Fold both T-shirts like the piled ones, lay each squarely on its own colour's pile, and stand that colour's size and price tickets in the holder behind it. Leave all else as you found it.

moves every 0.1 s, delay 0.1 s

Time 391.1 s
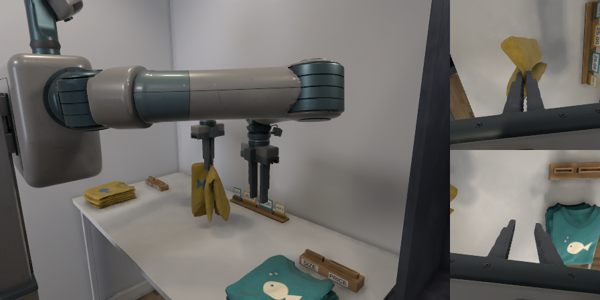C513 R523586460500600500553500415039e536501378 L481579520499600500574501567006e414499570

hold
hold
hold
hold
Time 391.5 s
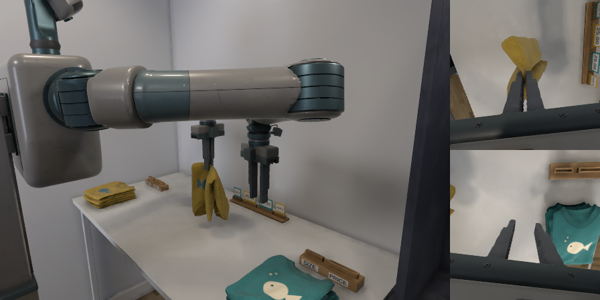C513 R523586460500600500553500415039e536501378 L481579520499600500574501567006e414499570

hold
hold
hold
hold
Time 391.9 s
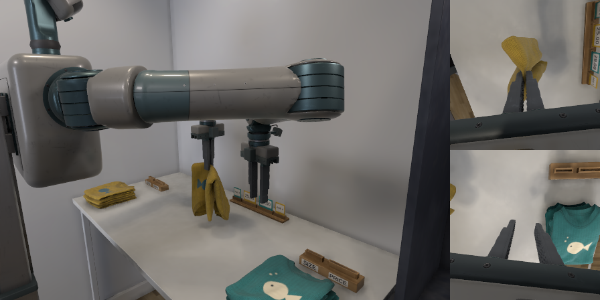C513 R523586460500600500553500415039e536501378 L481579520499600500574501567006e414499570

hold
hold
hold
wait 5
L495498503500496500500
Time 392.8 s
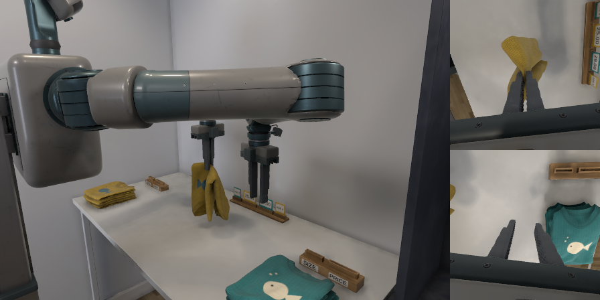C513 R523586460500600500553500415039e536501378 L481579520499600500574501567006e414499570

L491497507500493500500
L488496511500489500500
L486496513500488500500
L485495514500487500500
